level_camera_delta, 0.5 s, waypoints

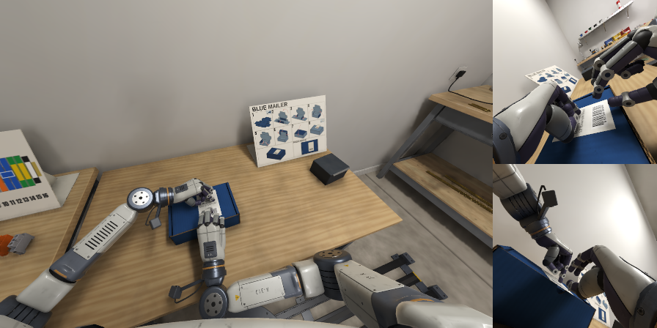R -123 510 264, -9 39 92, -12 -92 38, 15, tips 15 32 124, 24 62 126, 7 62 125, -10 40 66, -22 39 59. L -132 532 343, 57 80 16, -69 58 -44, 0, tips 21 -44 80, 17 -49 125, 6 -44 74, -10 -40 66, -22 -39 60. Base. Head 0 45. Camera 614, 0 71 71, 100 0 0

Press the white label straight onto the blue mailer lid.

R556466525500500500501t500500500i500500500m500500500r500500500l500500500 L505494493500495501500t500500499i499499500m500500500r500500500l500501500 B500500500
